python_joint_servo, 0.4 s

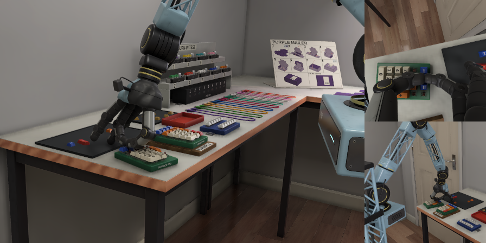R joints 19 34 7 122 46 24 -24, 638 -32 25, 19 32 -93, 85 -52 0, 0, tips 0 -12 156, 30 101 173, 0 6 158, -30 105 172. Torso joints 455. Camera 286 900 340, 21 -95 -24, -97 -23 4
arm.servo_j([0.335, 0.587, 0.128, 2.137, 0.802, 0.418, -0.424])
arm.gripper.move(0.000)
arm.move_thumb(0.000, -0.012, 0.156)
arm.move_index(0.030, 0.101, 0.173)
arm.move_middle(0.000, 0.006, 0.158)
arm.move_ring(-0.030, 0.105, 0.172)
torso.move(0.455)

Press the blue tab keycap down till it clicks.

arm.servo_j([0.328, 0.580, 0.092, 2.067, 0.661, 0.564, -0.464])
arm.gripper.move(0.018)
arm.move_thumb(0.000, -0.022, 0.158)
arm.move_index(0.030, 0.123, 0.159)
arm.move_middle(0.000, 0.020, 0.160)
arm.move_ring(-0.030, 0.123, 0.158)
